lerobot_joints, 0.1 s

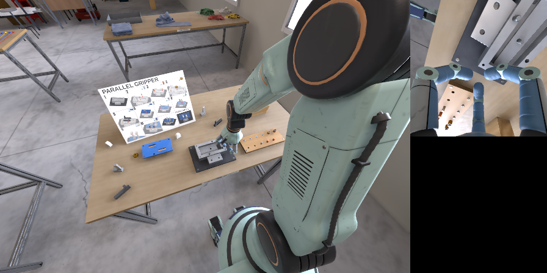R joints 7 12 130 3 30 -9, 343 -39 70, 0 1 -100, 100 0 0, 21, tips 0 -18 132, 16 9 132, -16 9 132. Torso joints 278. Base. Camera 41 186 658, 55 -19 -81, -32 -95 0
{"j1.pos": 6.7, "j2.pos": 12.4, "j3.pos": 130.0, "j4.pos": 3.3, "j5.pos": 29.8, "j6.pos": -9.4, "grip.pos": 14, "thumb_x.pos": 0.0, "thumb_y.pos": -18.5, "thumb_z.pos": 132.0, "index_x.pos": 15.8, "index_y.pos": 9.2, "index_z.pos": 132.2, "middle_x.pos": -15.7, "middle_y.pos": 8.8, "middle_z.pos": 132.2, "t1.pos": 277.9, "forward.pos": 0.0, "left.pos": 0.0, "turn_left.pos": 0.0}

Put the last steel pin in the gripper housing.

{"j1.pos": 14.9, "j2.pos": 13.2, "j3.pos": 128.9, "j4.pos": 4.5, "j5.pos": 30.5, "j6.pos": -18.6, "grip.pos": 15, "thumb_x.pos": 0.0, "thumb_y.pos": -18.6, "thumb_z.pos": 132.0, "index_x.pos": 15.9, "index_y.pos": 9.4, "index_z.pos": 132.1, "middle_x.pos": -16.2, "middle_y.pos": 9.0, "middle_z.pos": 132.2, "t1.pos": 277.8, "forward.pos": -0.1, "left.pos": 0.2, "turn_left.pos": 0.0}
